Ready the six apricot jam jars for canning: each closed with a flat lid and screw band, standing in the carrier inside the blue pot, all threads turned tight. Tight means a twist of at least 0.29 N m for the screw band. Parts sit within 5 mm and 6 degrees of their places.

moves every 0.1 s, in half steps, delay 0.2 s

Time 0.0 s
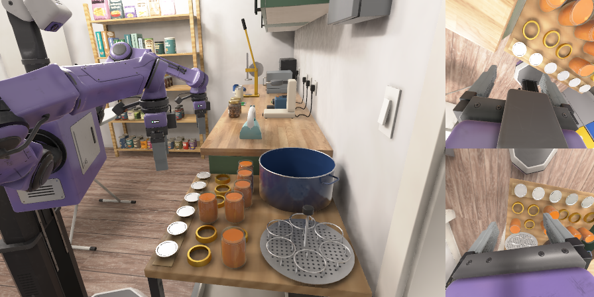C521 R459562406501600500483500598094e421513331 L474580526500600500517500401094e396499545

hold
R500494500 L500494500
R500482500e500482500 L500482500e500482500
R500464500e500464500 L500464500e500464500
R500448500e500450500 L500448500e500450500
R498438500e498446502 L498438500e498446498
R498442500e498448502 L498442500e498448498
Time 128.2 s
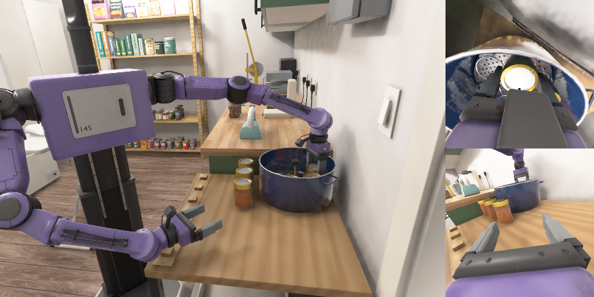C521 R487619424582500558558500418092e365586391 L590619488500600500519500402072e515536514

L500500500
hold
hold
L500500500500502500510
L500500500500500500507
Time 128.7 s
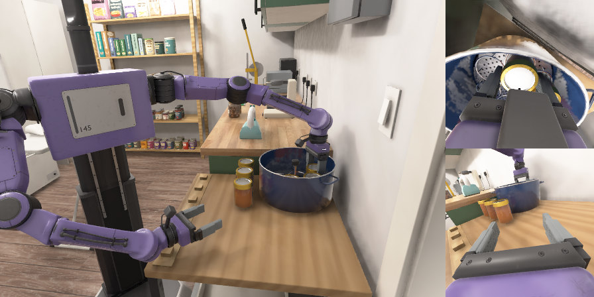C521 R487619424582500558558500418092e365586391 L590619488500600500519500402072e515536514

L500498500e498508507
L500492500e498504509
L501464502
L498432499
L478402495500502500500
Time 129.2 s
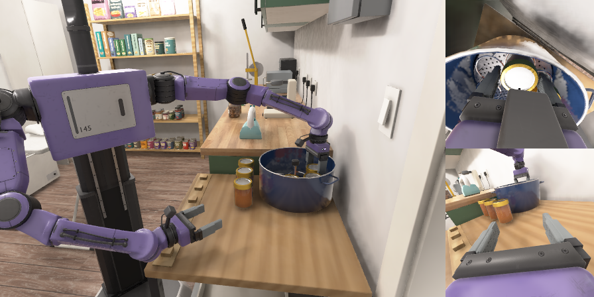C521 R487619424582500558558500418092e365586391 L590615488500600500519500402079e515536515

L451394488
L410422480500504500500
L375462473500504500500
L353490468501506502500
R500500500 L346500464501506502500
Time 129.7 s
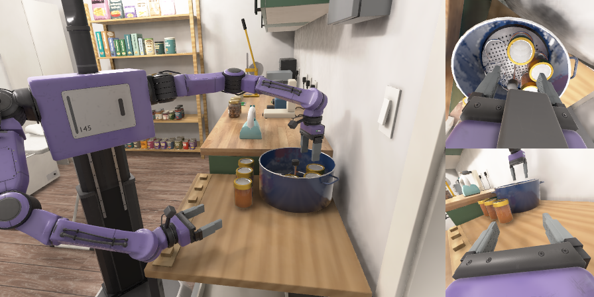C521 R487619424582500558558500418092e365586391 L576598485501600500517500401079e510529534

L344502464
L344502464501504502500
L346500464499506504500
L348502465499506504500
L359508469501506504500
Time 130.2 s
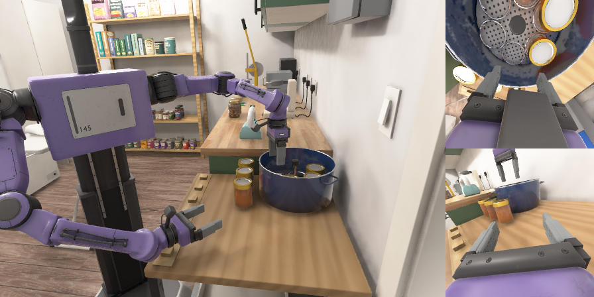C521 R487619424582500558558500418092e365586391 L538598476501600500512500401079e501533550

L377518472
L408538479501504502500
L436554486
L467556494
L485546498499502502500
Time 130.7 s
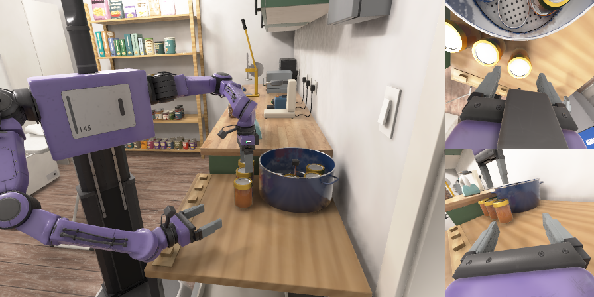C521 R487619424582500558558500418092e365586391 L516604471501600500509500400079e499534552

L496528501
L498512501
hold
hold
hold
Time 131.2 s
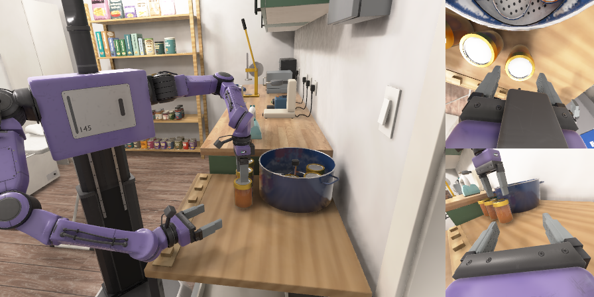C521 R487619424582500558558500418092e365586391 L515610471500600500509500400079e500534551

L502528499500500500507
L502556499
L502566499
L502554499
L500530500
L498512501500500500500
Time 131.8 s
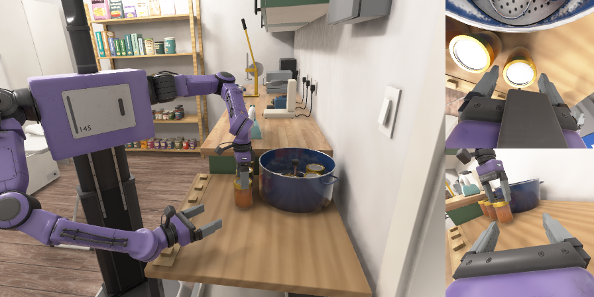C521 R487619424582500558558500418092e365586391 L515619470500600500508500400086e503534547

hold
hold
hold
L502500499500502500476
L500500500500504500500
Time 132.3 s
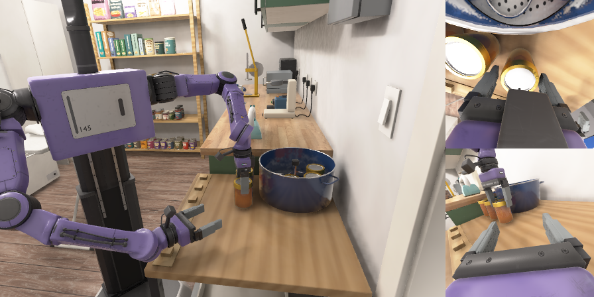C521 R487619424582500558558500418092e365586391 L515622470500600500509500400086e503533547

L500500500500504500500
L499494498500504500500
L497464497500500500500
L493428487500496500500
L472404458
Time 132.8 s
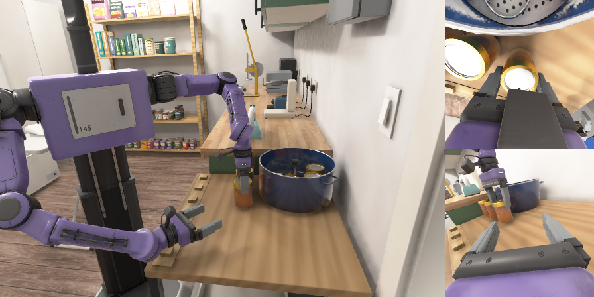C521 R487619424582500558558500418092e365586391 L515619470500600500507500400072e503534547

L451400424
L434406397499502498500
L426412385500504500500e554464397
L423416382500504500500e549462380
L421420380498504501500
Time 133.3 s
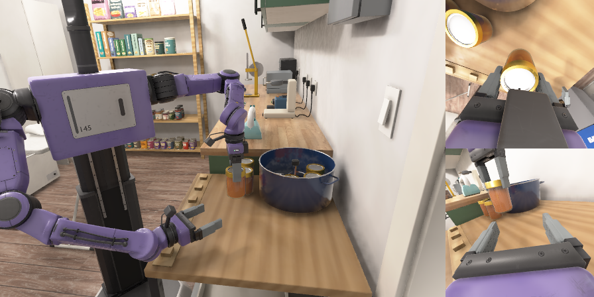C521 R487619424582500558558500418092e365586391 L505600454500600501507501400072e509529536

L418434377498504501500
L419460379498504501500
L431506396e506484372
L449548422
L473574460498502501500
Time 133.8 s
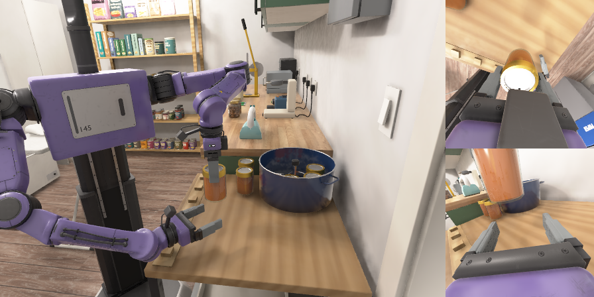C521 R487619424582500558558500418092e365586391 L487589427500600501504501400072e515520504

L490578484
L500566500
L501550502
L500526500
hold
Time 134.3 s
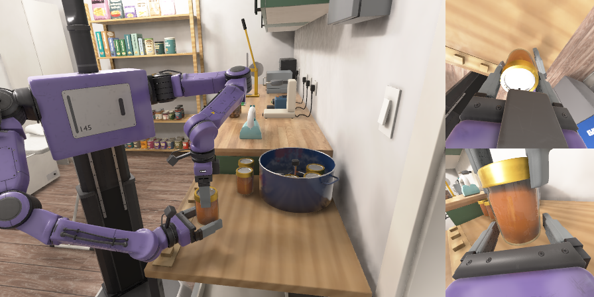C521 R487619424582500558558500418092e365586391 L484605422499600500504500400072e515525496

hold
hold
R498500501500500500470 L499498502499504498505
L499500502499512498500e501510504
R499498502 L498500501499544498500
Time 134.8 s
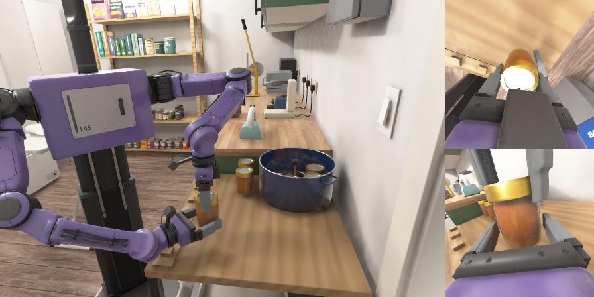C521 R487619424582500557557500418073e365586391 L483606422500600500503500400072e515526495

L500500500500580500500
L501500502500606500500e501514504
L501500502500616500500
L501500502500618500500e503516505
L500500500499620498500
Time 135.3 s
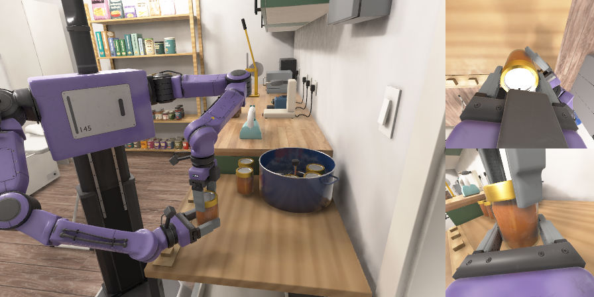C521 R487619424582500558558500418072e365586391 L483607422500600500445500416072e515529496

L500500500499620498500e499518502
L500500500499620498500
L502502499499620498500e499520502
L502502501499620498500
L502500499499620498500
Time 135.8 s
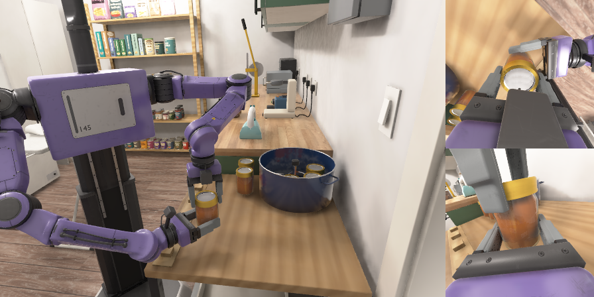C521 R487619424582500558558500418072e365586392 L483607422499600499400499497072e515532498

L502500499499620498500e500512500
L499500498499620496500
L499500498499620496500e498520499
L501498498499620496500
L500500500499620498500
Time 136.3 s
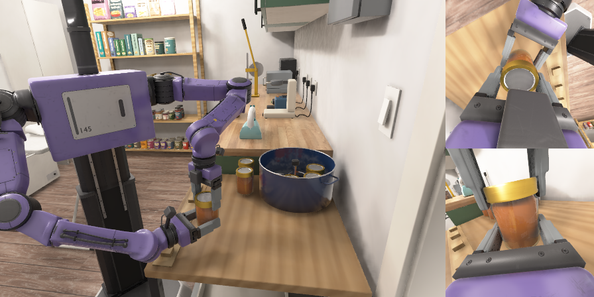C521 R487619424582500557557500418072e364587391 L484607422499600500448499585072e515535498

L500502500499620498500e501512502
L499500498498620499500
L499500498498622499500
L498500499498618501500e499512504
L498502501500584500500
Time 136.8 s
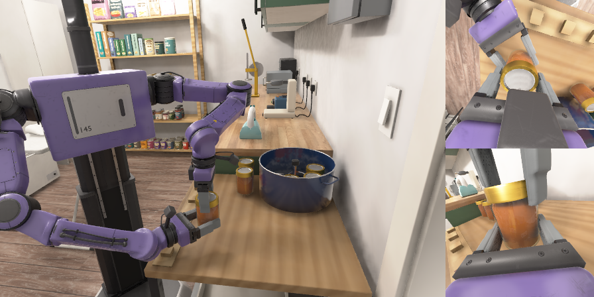C521 R487619424583500555555500417072e364587391 L484607422500600500529500596073e515538498

L497500503
L498500501
hold
hold
R499498504499494498520 L498498501500504500490
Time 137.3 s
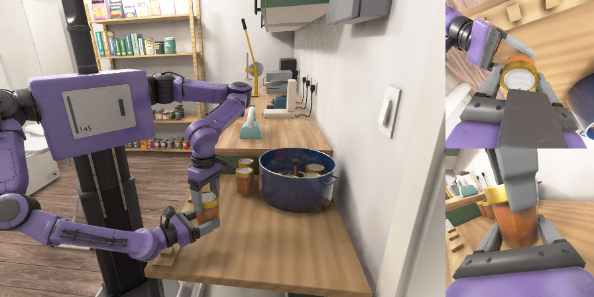C521 R487619424583500556556500417072e364587391 L484607422500600500560500580072e515539499

hold
hold
R498502499498498501500 L500488500
L500460500500500500500
L502426501500496500500
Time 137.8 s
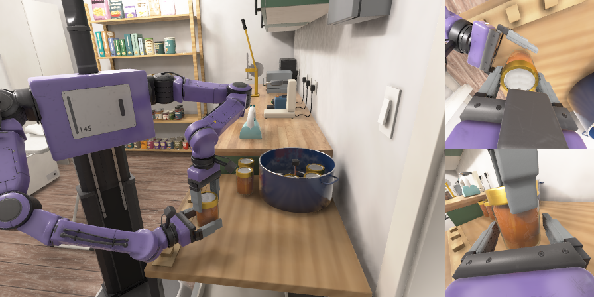C521 R487619425582500558558500418092e365586391 L484606422500600500562500579072e515539499

L513394511500478500500e506454523
L530382527500452500500e506448540
L549406545500420500500e503460565
L568440561500396500500
L576468569500382500500
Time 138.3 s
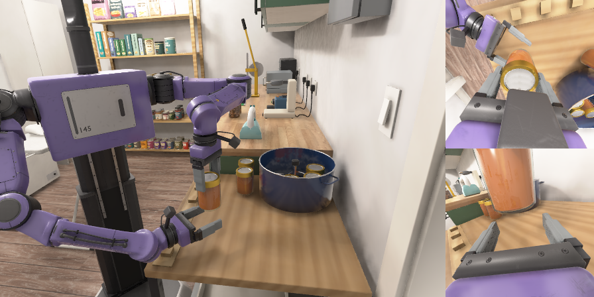C521 R487619424582500558558500418092e365586391 L488587426499600500539500592072e516530506

L580476570500378500500
L578476570502376499500
L578474570502376499500
L578474570502376499500
R500498500 L578476570500378500500
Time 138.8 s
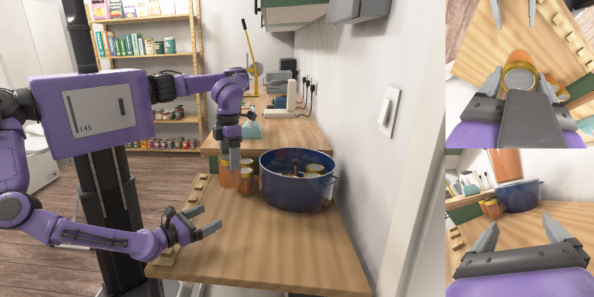C521 R487619424582500558558500418092e365586392 L506581442500600500448500585072e513526526

L578476570500376500500
L578476570500376500500
L579480572500376500500
L581482572500376500500
L579488572500378500500
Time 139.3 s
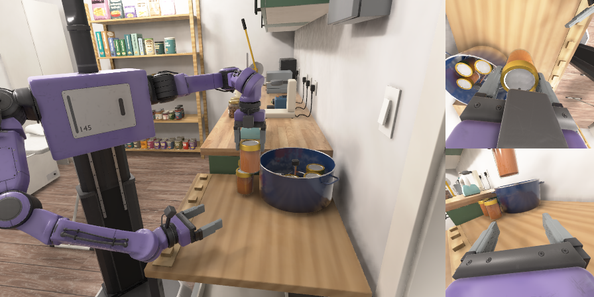C521 R487619424582500558558500418092e365586391 L524576458500600499400500505072e507528540

L579492572500378500500
L579496572502378499500
L580496570502378499500
L580496570500378500500
L578496570500378500500
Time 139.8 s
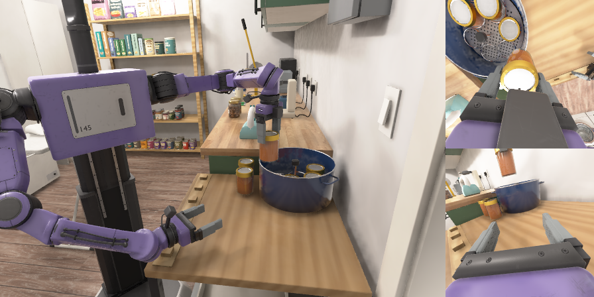C521 R487619424582500558558500418092e365586391 L543575474500600500441500420072e503530547

L579496572499378498500
L579496572501378498500
L578496570499380498500
L576496569500382500500
L573498564500388500500
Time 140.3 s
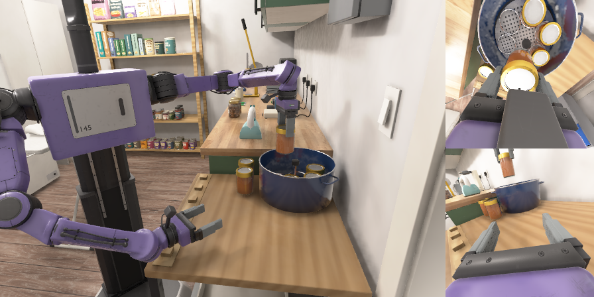C521 R487619424582500558558500418092e365586391 L563575493500600500542500409072e502531549

L565502557502398499500
L554510548501412498500
L541518537501428498500
L527526524499452498500
L514530513499474498500
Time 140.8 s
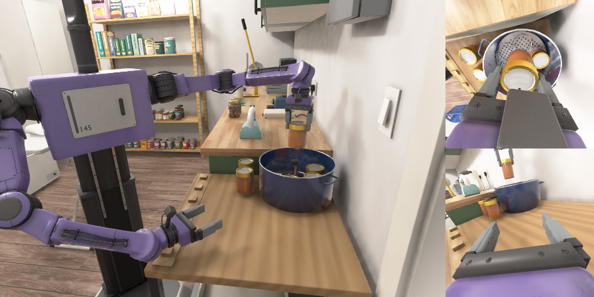C521 R487619424582500558558500418092e365586391 L576577504499600500590500457072e504530546

L505520505
hold
hold
hold
hold
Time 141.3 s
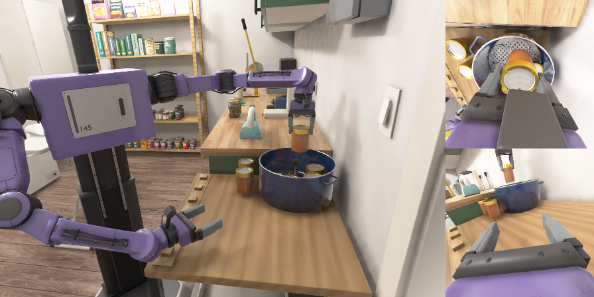C521 R487619424582500558558500418092e365586391 L578582505500600500595500468072e504530545

L498496499
L498502499
L499528498
L499560498
L499586498
L500598500
L500594500
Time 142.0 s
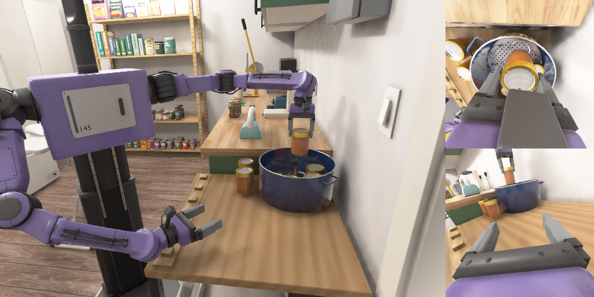C521 R487619424582500558558500418092e365586391 L578589505500600500595500467072e504530545

L498582501
L498564501
L498552501
L498546501
L498544499
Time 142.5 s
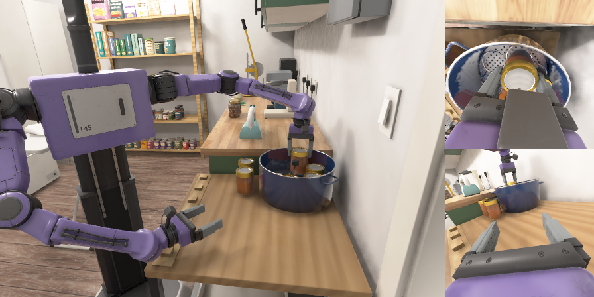C521 R487619424582500558558500418092e365586391 L579609505500600500595500467072e506531541

L498538501
L498528501502500499500
L498514501
hold
hold
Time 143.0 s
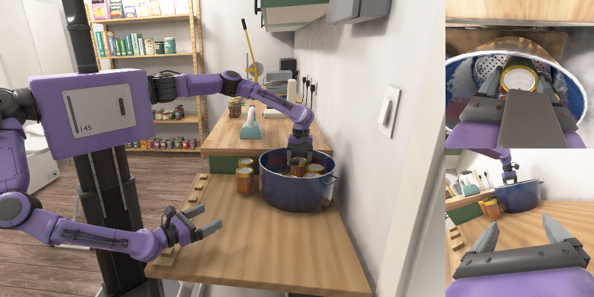C521 R487619424582500558558500418092e365586391 L579619505500600500595500467072e508532538

hold
hold
L500500500501500502510
L500500500501500502507
L500498500
L500492500
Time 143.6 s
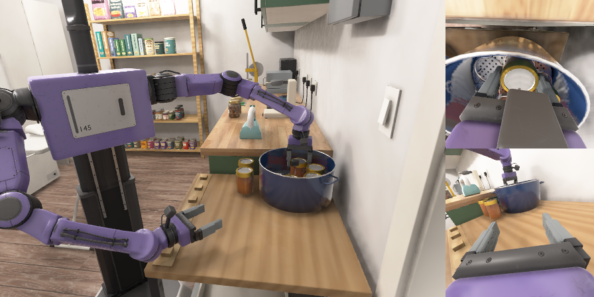C521 R487619424582500558558500418092e365586391 L578619505500600500595500468082e508532538

L500464500
L496432499
L480400495499508498500
L454390491500518500500
L413418485500536500500
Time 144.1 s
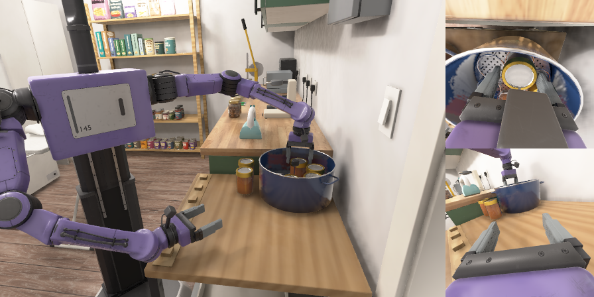C521 R487619424582500558558500418092e365586391 L577609505500600500594500466079e506531542

L377460479501552502500
L353490474502562501500e431516576
L346498472501566502500
L344500473501566502500
L348502472501566502500
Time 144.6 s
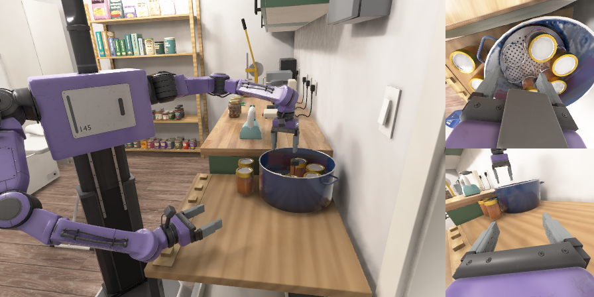C521 R487619424582500558558500418092e365586392 L554598501501600500578499437079e492535559

L359506473501560502500
L376516477501552504500
L411538484501538504500
L446556491499522504500
L476560496499510502500
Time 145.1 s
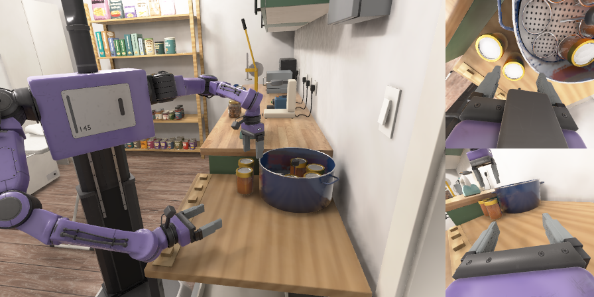C521 R487619424582500558558500418092e365586392 L523600495502600501541500409079e481537567

L489548499
L498528501
L498512501
hold
hold
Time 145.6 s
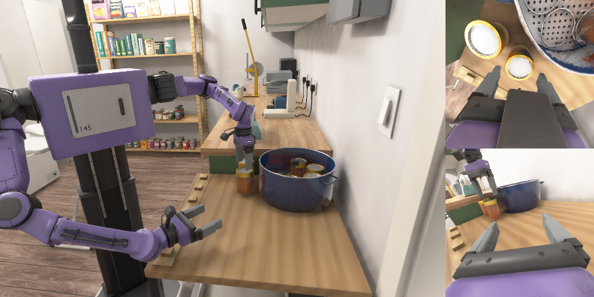C521 R487619424582500558558500418092e365586391 L518610494500600500535500406079e481537567

hold
L500526500500500500507
L502552499e512510491
L502564499
L502552499
